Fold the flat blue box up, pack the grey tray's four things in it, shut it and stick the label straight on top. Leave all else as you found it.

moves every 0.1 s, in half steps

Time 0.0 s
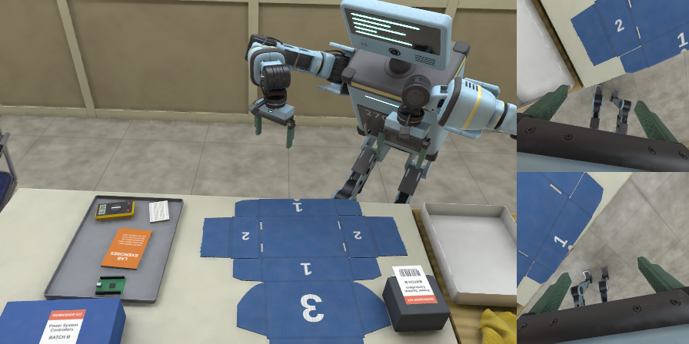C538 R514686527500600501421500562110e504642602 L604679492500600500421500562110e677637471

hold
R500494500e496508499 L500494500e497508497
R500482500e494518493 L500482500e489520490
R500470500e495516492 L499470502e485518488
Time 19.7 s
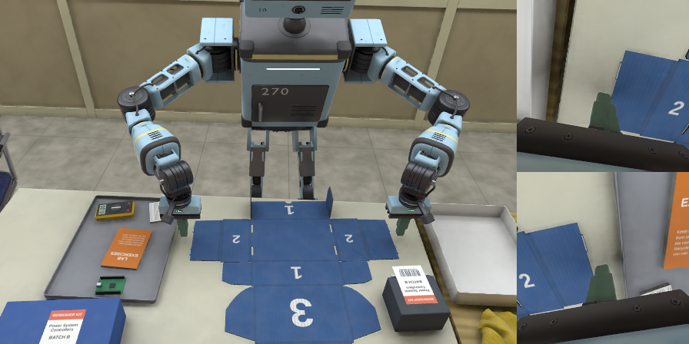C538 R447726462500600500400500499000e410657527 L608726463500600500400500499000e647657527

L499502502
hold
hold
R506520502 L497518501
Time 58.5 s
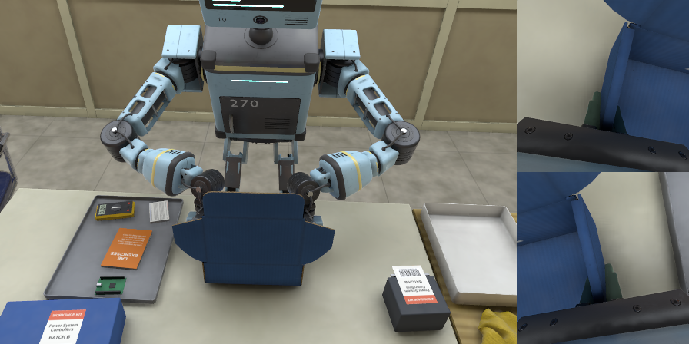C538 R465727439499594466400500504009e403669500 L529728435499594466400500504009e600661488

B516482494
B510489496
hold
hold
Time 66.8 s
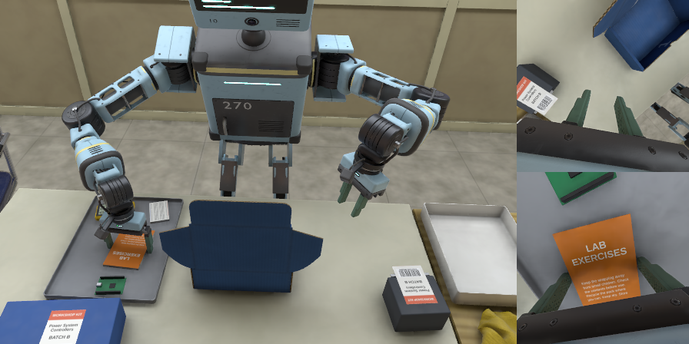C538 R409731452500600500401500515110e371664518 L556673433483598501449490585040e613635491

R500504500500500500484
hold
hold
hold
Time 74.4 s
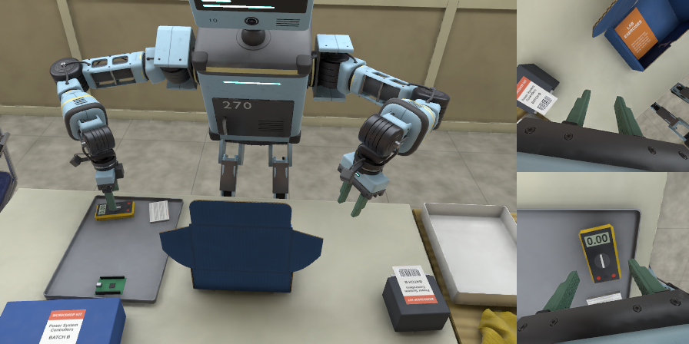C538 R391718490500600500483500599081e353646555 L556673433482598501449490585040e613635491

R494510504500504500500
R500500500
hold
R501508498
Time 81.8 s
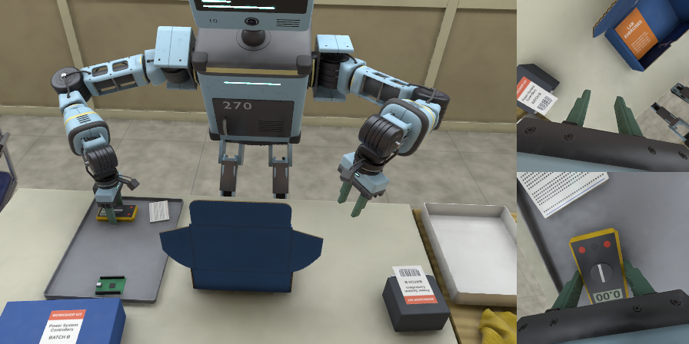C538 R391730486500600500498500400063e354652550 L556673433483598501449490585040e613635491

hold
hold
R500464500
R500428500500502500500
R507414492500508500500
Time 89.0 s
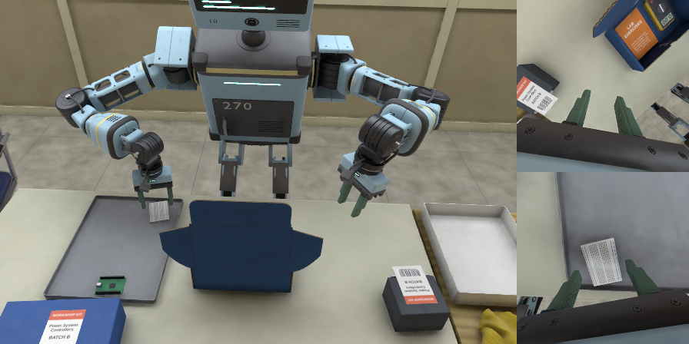C538 R423722489500600500402500478072e361662534 L556673433483598501449490585040e613636491

hold
hold
R502520501500502500504
R501540503
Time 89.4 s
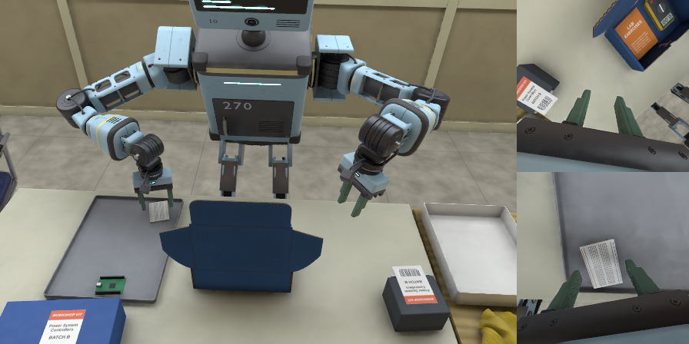C538 R423725489500600500402500479076e361662534 L556673433483598501449490585040e613636491

R501544503
R500534500
R500518500
R500506500
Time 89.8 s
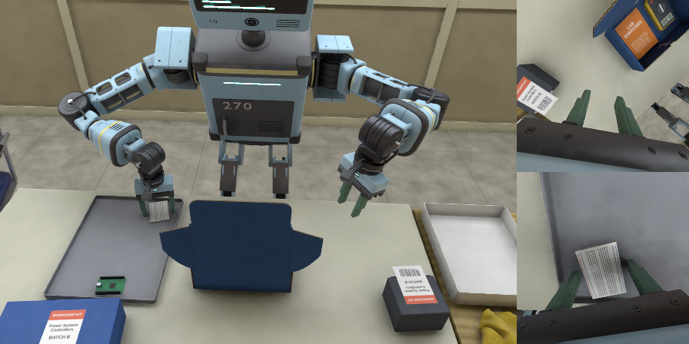C538 R423731490500600500402500479076e362665534 L556673433483598501449490585040e613636491

R500502500500500500474
hold
hold
hold
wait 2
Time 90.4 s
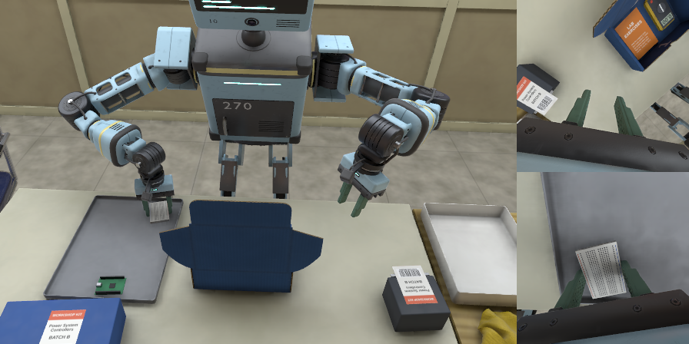C538 R424731490500600500402500479058e362665534 L556673433483598501449490585040e613636491

R500466500500500500490
R499432497e491468497
R502416488500502500500
R506418472500504500500
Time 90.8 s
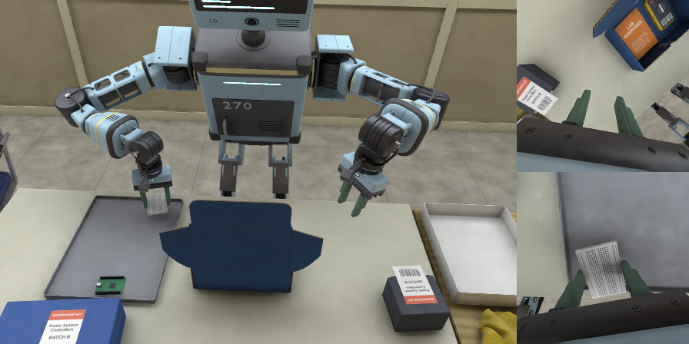C538 R424719488500600500402500480058e361660533 L556673433483598501449490585040e613635491

R511432436500510500500
R516450399500516500500
R518462383500518500500
R521466380500518500500e556496416
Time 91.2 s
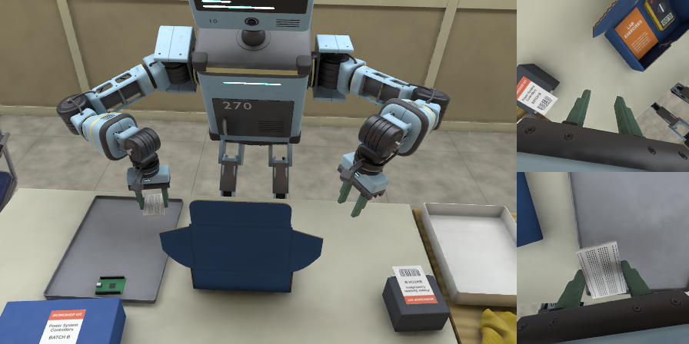C538 R426707469500600500401500490058e368660520 L556673433483598501449490585040e613635491

R534470385500518500500e565492415
R552476393498516499500
R584486422497512501500
R610498455497506501500
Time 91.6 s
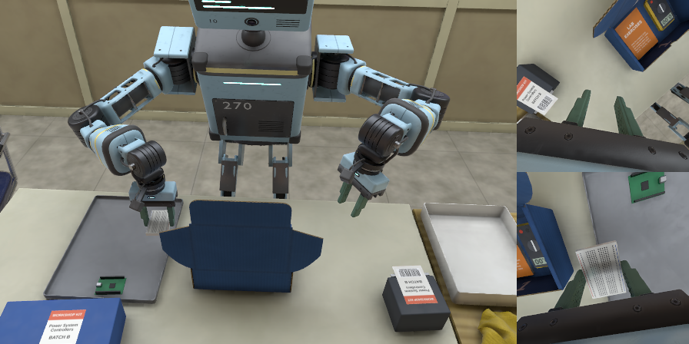C538 R438702448500600501400500501058e384659502 L556673433483598501449490585040e613635491

R624506475497504501500
R626506482e594504447
R627506485500502500500e598498453
R627506485501502498500e604498460
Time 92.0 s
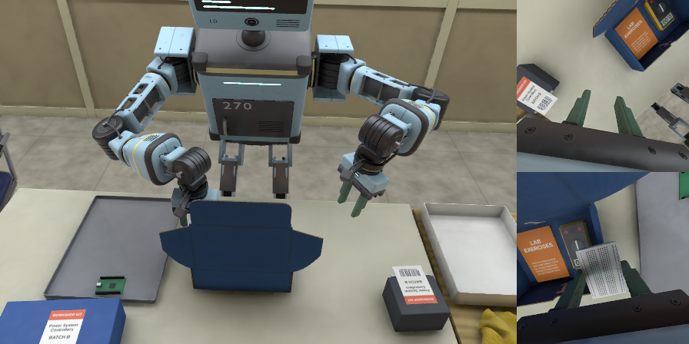C538 R465703443499600500400499504058e405660489 L556673433483598501449490585040e613636491

R627508485e608498467
R627506485498502499500
R627506485
R618506486498502499500
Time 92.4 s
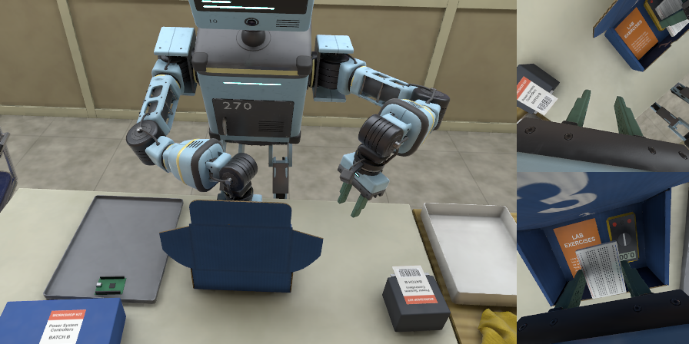C538 R493705439500600500400500505058e431659483 L556673433483598501449490585040e613636491

R574504491
hold
hold
hold
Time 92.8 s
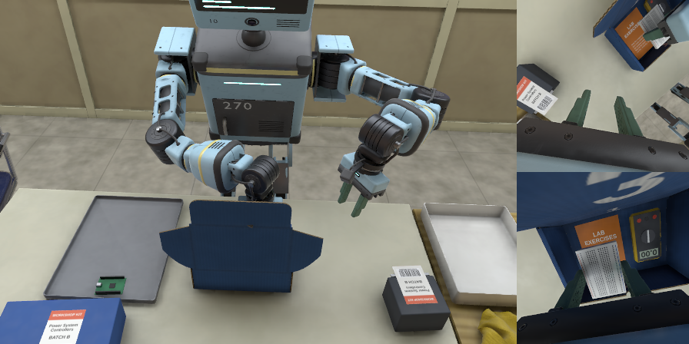C538 R502705438500600500400500506058e440658483 L556673433483598501449490585040e613636491

hold
hold
R496530492
R493562485
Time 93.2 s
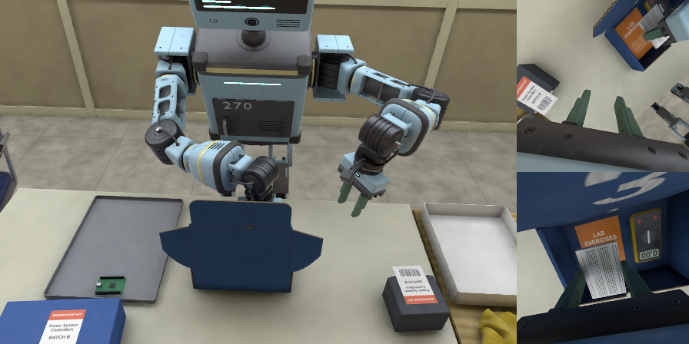C538 R502708437500600500400500506058e440659483 L556673433483598501449490585040e613636491

R496574488
R500570496500500500500e508524507
R500564500
R500556500
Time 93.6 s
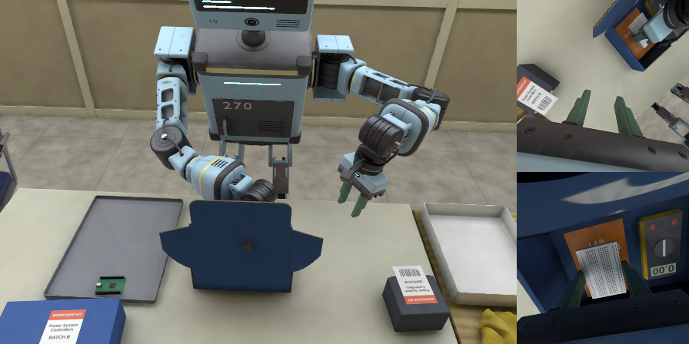C538 R501723436500600500400500506058e442665485 L556673433483598501449490585040e613636491

R500542500
R500526500
R500510500
hold
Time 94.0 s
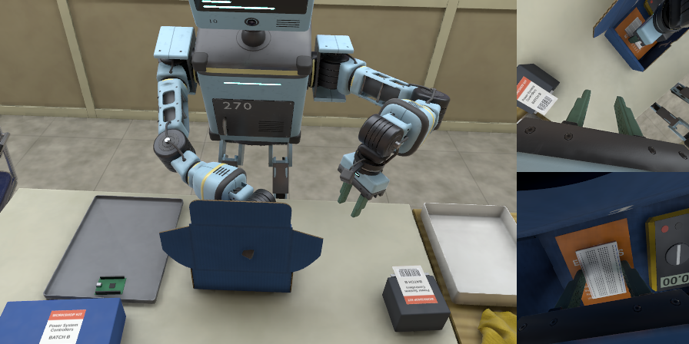C538 R501729436500600500400500505058e443668486 L556673433483598501449490585040e613636491

hold
hold
R500502500500500500513
hold
hold
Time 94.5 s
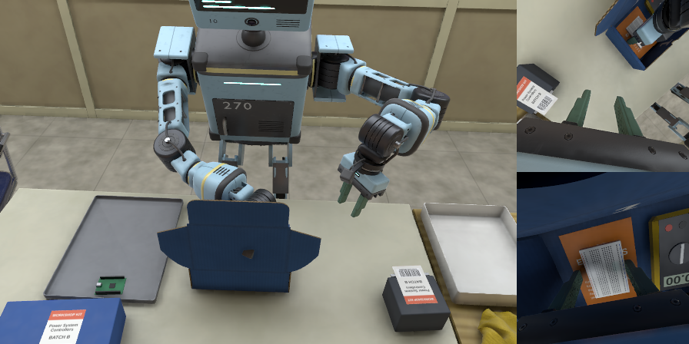C538 R501729436500600500400500505070e443668486 L556673433483598501449490585040e613636491

hold
R500492500
R501450503
R500402504
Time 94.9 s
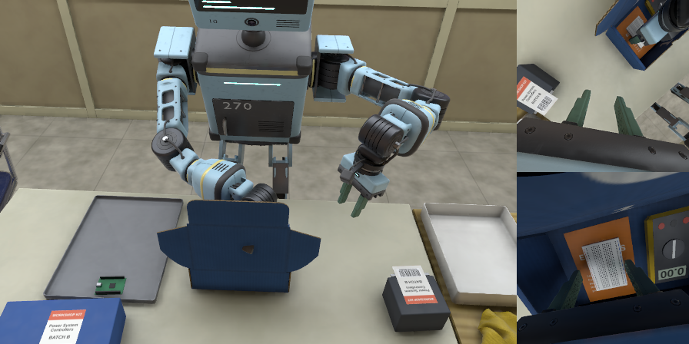C538 R501722436500600500400500505071e442666486 L556673433483598501449490585040e613636491

R495378507e477446481
R484384509500496500488e472446483
R447420510500486500500e440468491
R405462514502476501500e403492503
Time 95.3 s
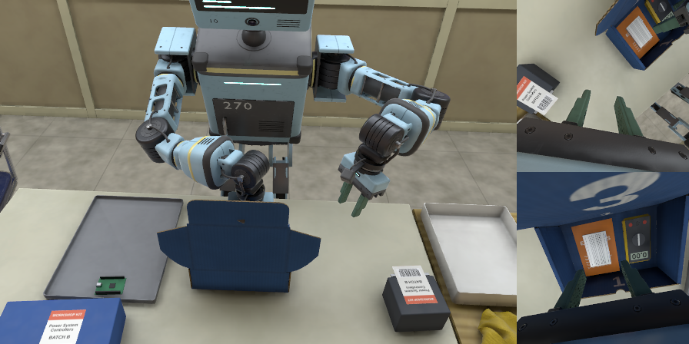C538 R493701438500600499400500498059e434657483 L557673433482598501449490585040e613636491

R381492516502470501500e386506514
R377500516500468500500
R378504519502468501500
R379504517502468501500
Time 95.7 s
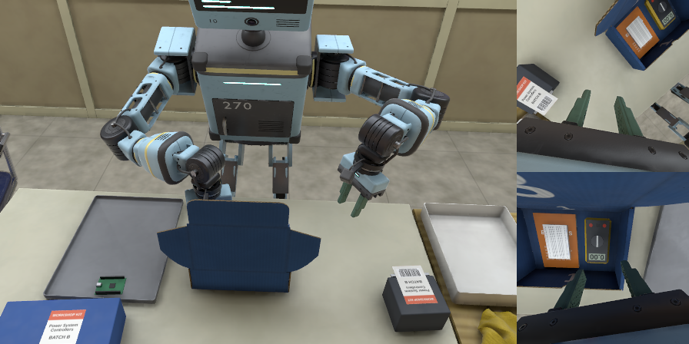C538 R467701442500600500403500475059e409658487 L556673433482598501449490585040e613636491

R379502515500468500500
R379504515500468500500e404492548
R377502515499466502500
R378502508501462503500
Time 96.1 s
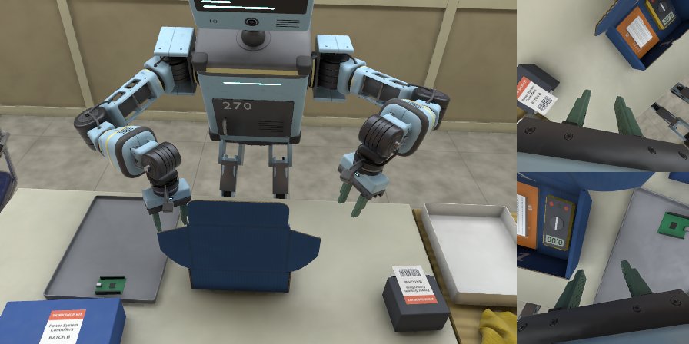C538 R440701446500600499413500451059e388657498 L556673433482598501449490585040e613636491

R393502490502456501500
R410502471500448500500
R431500455500444500500
R447500448499444502500
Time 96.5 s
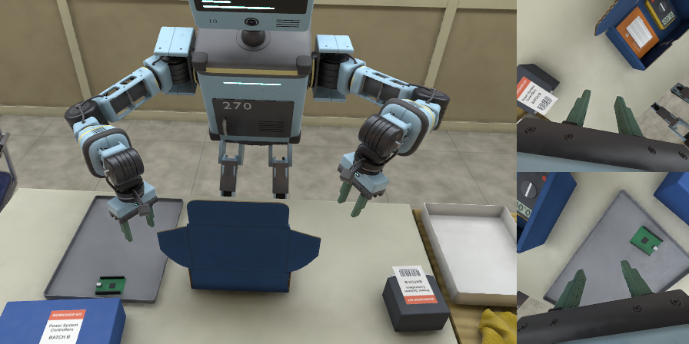C538 R422701439501600500437501422059e380655504 L556673433483598501449490585040e613636491

R455500443499442502500
R455500443499442502500
R457500444499442502500
R456506446499444502500
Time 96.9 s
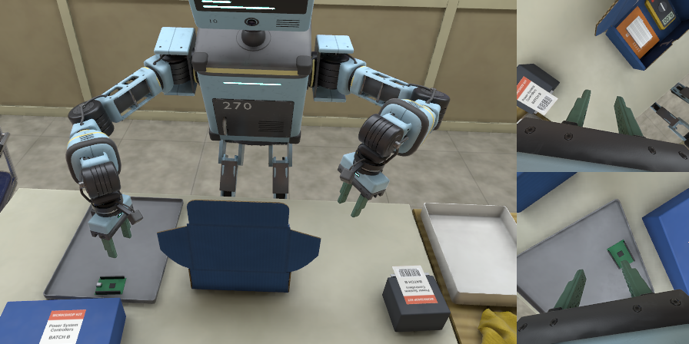C538 R412702427500600501476501403059e385653499 L556673433483598501449490585040e613636491

R462528448498448499500
R467558456498456499500
R482592474499474502500e530528488
R495606492e521536495
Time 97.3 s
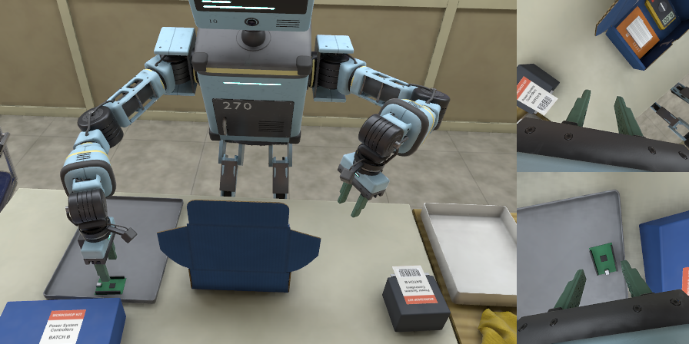C538 R407716419500600501502501400059e392655495 L556673433483598501449490585040e613636491

R500572500
R500526500
hold
hold
hold
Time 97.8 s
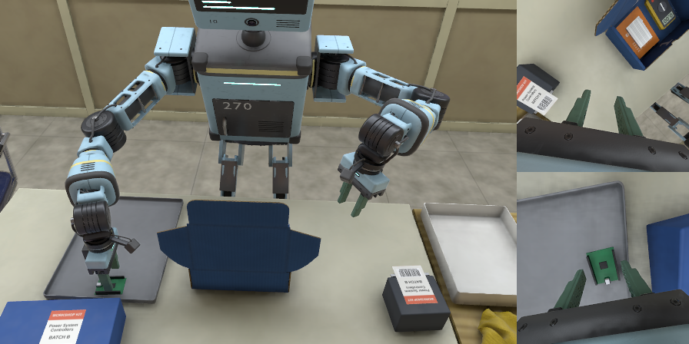C538 R407722419500600500501500400059e394658495 L556673433483598501449490585040e613636491

hold
R496520500
R490540498500498500500
R492544499
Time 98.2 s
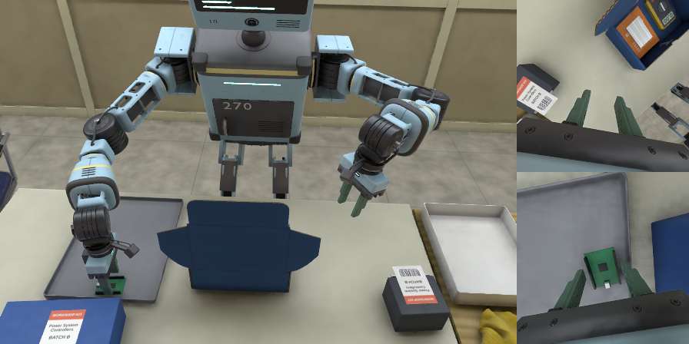C538 R405728419500600500502500400059e395660495 L556673433483598501449490585040e613636491

R498534499
R502518501
hold
R500502500500500500483
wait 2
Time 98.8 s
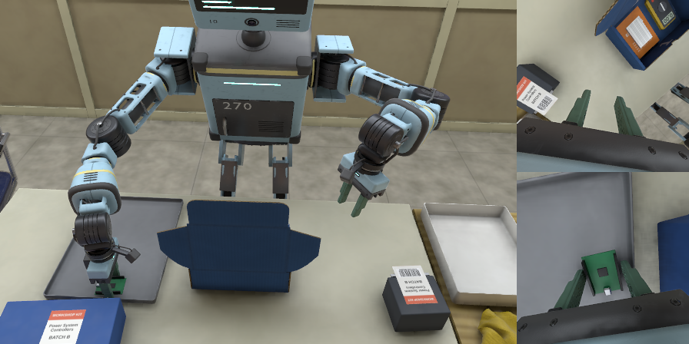C538 R405731419500600500502500400059e396662494 L556673433483598501449490585040e613636491

hold
hold
hold
hold
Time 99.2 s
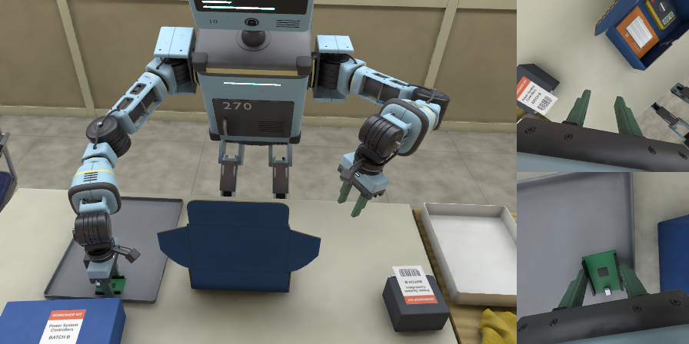C538 R405731419500600501502501400051e396662494 L556673433483598501449490585040e613636491

hold
R499464497
R499428497
R500412500
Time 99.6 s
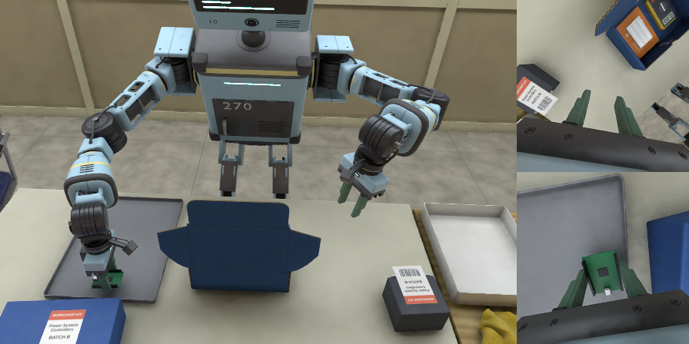C538 R405721419500600500502500400051e394659495 L556673433483598501449490585040e613636491

R501414503
R503416503
R511420510e481462506
R533440538500502500500e465478521
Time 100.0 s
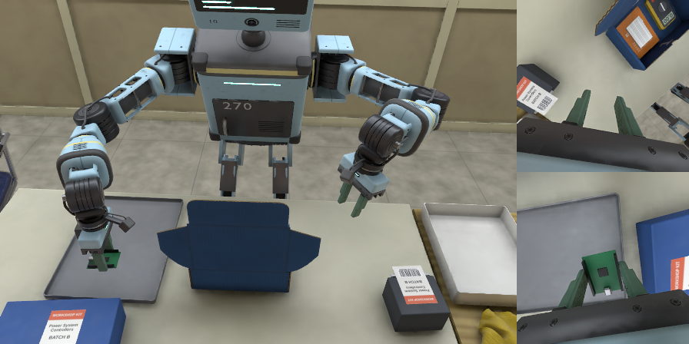C538 R407704421500600500502500400051e390652495 L556673433482598501449490585040e613636491

R554462567500506500500e453496534
R568486587501506498500e451508540
R579498593501506498500e462512533
R592508585503506499500e486516514
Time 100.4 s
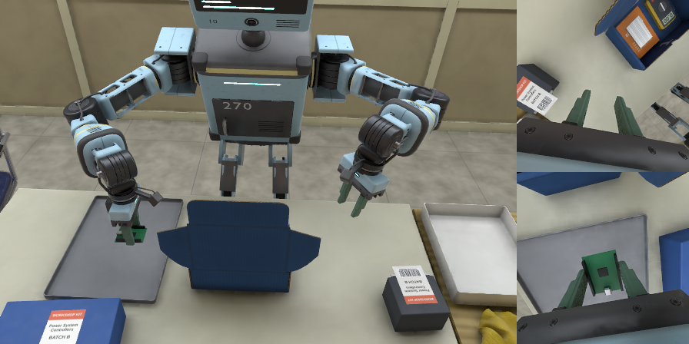C538 R422701439500600499497499400051e380652503 L556673433483598501449490585040e613636491

R606508567503506499500e510516495
R618508537e543516469
R627508508e569512451
R631508491
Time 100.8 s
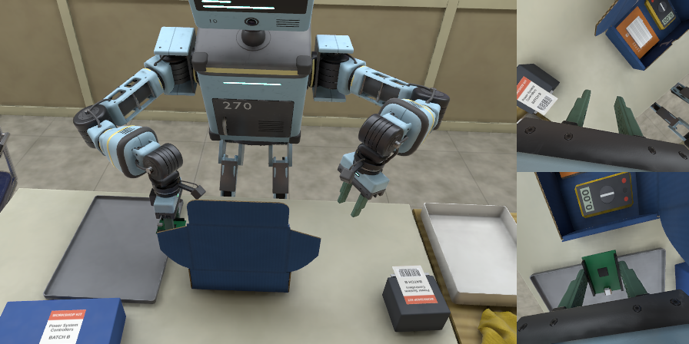C538 R448702445500600500496500400051e388655497 L556673433483598501449490585040e613635491

R629508486
R627506485
R627506485498502499500
R628506483
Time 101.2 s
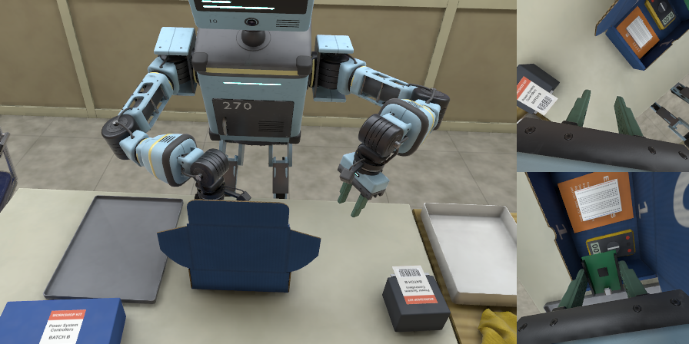C538 R476704442500600500495500400051e410657487 L556673433483598501449490585040e613636491

R627508485e615492472
R627508485e620488480
R621504485e620488491
R577504492
